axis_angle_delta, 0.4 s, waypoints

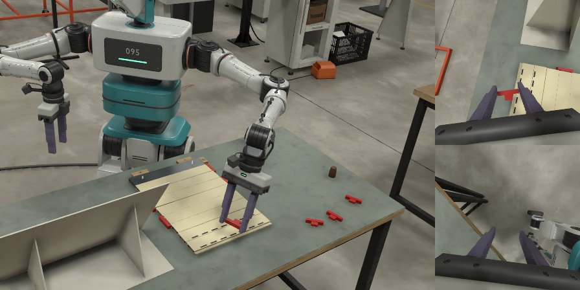R 358 -193 98, 0 0 -100, -100 2 0, 64. L 599 448 97, 28 -13 -95, -41 -91 0, 56. Base. Camera 1725 545 1006, -85 -12 -50, -19 98 8

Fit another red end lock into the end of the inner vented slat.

right position: 0.0 0.0 0.0
left position: 2.2 -14.5 -2.9; rotation: 0.01 0.00 -1.00 18.0; gripper: 5.0
base: 0.0 0.0 0.0
